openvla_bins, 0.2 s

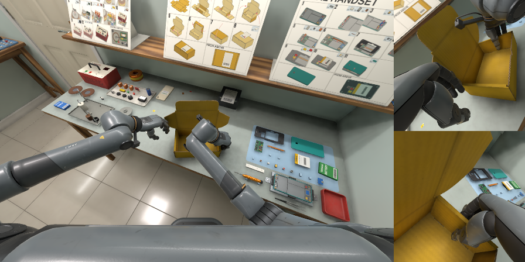R 105 66 743, -12 50 86, 97 -13 21, 3, tips 17 39 124, 25 60 124, 6 57 123, -13 54 120. L -165 13 676, 11 49 86, -71 64 -28, 32, tips 17 -23 123, 26 -71 125, 6 -71 125, -15 -71 121. Base. Head 0 54. Camera 1469, 0 -58 -81

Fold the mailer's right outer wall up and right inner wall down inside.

128 128 128 128 128 128 0 127 123 133 128 131 130 128 129 128 128 128 128 128 128 128 128 128 128 84 128 128 128 128 128 128 128 128 128 128 128 128 128 128 128 128 128
